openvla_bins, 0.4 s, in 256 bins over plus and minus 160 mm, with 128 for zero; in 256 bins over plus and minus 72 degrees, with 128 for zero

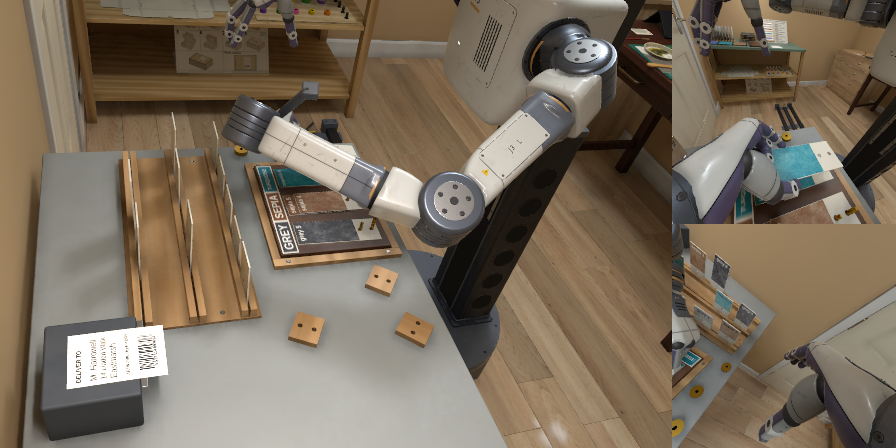R -138 -350 1154, -17 73 67, -94 8 -33, 96, tips 15 -12 123, 21 106 124, 4 106 125, -13 107 122, -28 104 102. L -51 -136 1121, 49 49 72, 29 69 -66, 33, tips 15 -14 124, 15 -79 125, 6 -44 66, -10 -42 59, -22 -40 54. Camera 731, 17 -73 -67

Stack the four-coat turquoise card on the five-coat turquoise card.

128 128 128 128 128 128 255 128 128 128 128 128 128 128 128 128 128 128 128 128 128 128 126 137 136 127 129 128 47 128 128 128 128 128 128 128 128 128 128 128 128 128 128 128
